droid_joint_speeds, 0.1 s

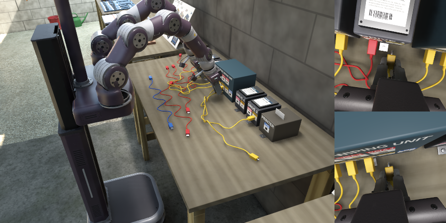R joints -19 44 26 71 -21 20 38, 587 -32 50, 37 0 -93, 1 -100 0, 16. L joints -2 57 -8 101 -8 8 10, 587 172 50, 37 0 -93, 0 -100 0, 16. Torso joints 740. Base. Camera 29 -1123 732, 21 81 -55, 96 -29 -6

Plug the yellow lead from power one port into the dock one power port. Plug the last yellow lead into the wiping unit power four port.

[0.03, 0.17, -0.14, -0.16, 0.16, 0.12, -0.22, 1.00, 0.01, 0.11, -0.03, -0.19, 0.00, 0.06, -0.06, 1.00, 0.000, 0.000, 0.000, 0.00]
